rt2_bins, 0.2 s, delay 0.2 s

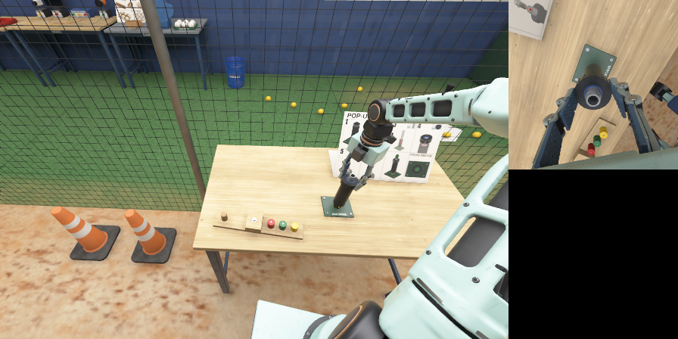R 557 -87 184, 1 0 -100, -69 -73 0, 56. Base. Camera -2 151 777, 66 14 -74, 21 -98 0

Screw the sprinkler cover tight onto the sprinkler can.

0 129 128 128 130 127 48 177 128 128 128
